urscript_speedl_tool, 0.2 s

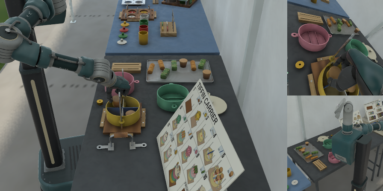R -126 777 1092, -13 99 10, 71 2 71, 21, tips 16 22 124, 15 71 125, 6 45 63, -10 43 56, -22 42 51. Base. Camera 867, -1 58 82, 100 1 0

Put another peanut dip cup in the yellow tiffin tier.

speedl(in_tool([-0.013, 0.003, 0.080, 0.00, 0.00, 0.00]), a=5)
rq_move(237)
set_thumb([0.000, 0.000, 0.000])
set_index([0.000, 0.000, 0.000])
set_middle([0.000, 0.000, 0.000])
set_ring([0.000, 0.000, 0.000])
set_little([0.000, 0.000, 0.000])
set_base([0.000, 0.000, 0.00])
